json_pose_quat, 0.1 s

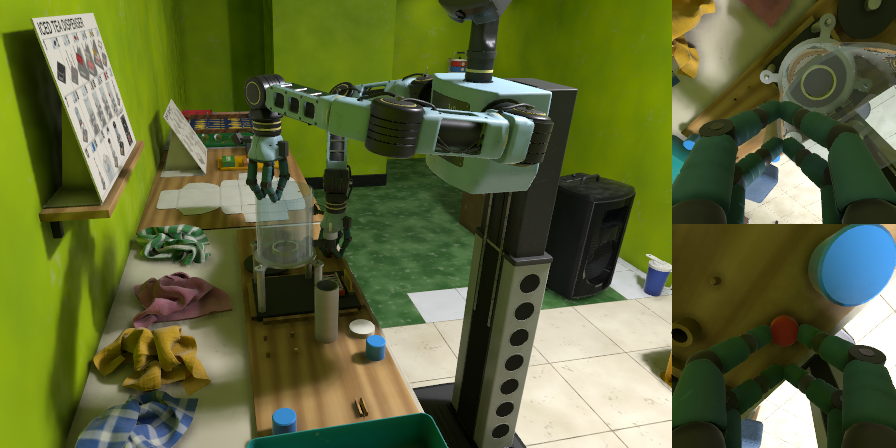R 333 -203 817, 0 0 -100, -77 -63 -1, 17, tips 18 -16 131, 19 17 131, -19 6 127, -19 -6 127. L 540 32 1098, 1 1 -100, -66 -75 -1, 0, tips 18 2 130, 19 -8 132, -19 -7 131, -19 5 131. Base. Camera 640 1082 1484, -21 -89 -40, -97 23 2
{"right": {"position": [0.333, -0.203, 0.817], "rotation": [0.002, -0.904, 0.428, -0.001], "gripper": 0.017, "thumb": [0.018, -0.016, 0.131], "index": [0.019, 0.017, 0.131], "middle": [-0.019, 0.006, 0.127], "ring": [-0.019, -0.006, 0.127]}, "left": {"position": [0.540, 0.032, 1.098], "rotation": [0.004, -0.936, 0.351, -0.002], "gripper": 0.000, "thumb": [0.018, 0.002, 0.130], "index": [0.019, -0.008, 0.132], "middle": [-0.019, -0.007, 0.131], "ring": [-0.019, 0.005, 0.131]}, "base": [0.000, 0.000, 0.000]}

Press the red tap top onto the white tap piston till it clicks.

{"right": {"position": [0.328, -0.189, 0.849], "rotation": [0.003, -0.907, 0.421, 0.000], "gripper": 0.002, "thumb": [0.018, -0.006, 0.127], "index": [0.019, 0.000, 0.125], "middle": [-0.019, 0.002, 0.125], "ring": [-0.019, -0.002, 0.125]}, "left": {"position": [0.541, 0.032, 1.093], "rotation": [0.004, -0.937, 0.351, 0.001], "thumb": [0.019, -0.003, 0.128], "index": [0.019, 0.004, 0.127], "middle": [-0.019, 0.001, 0.128], "ring": [-0.019, -0.003, 0.127]}}
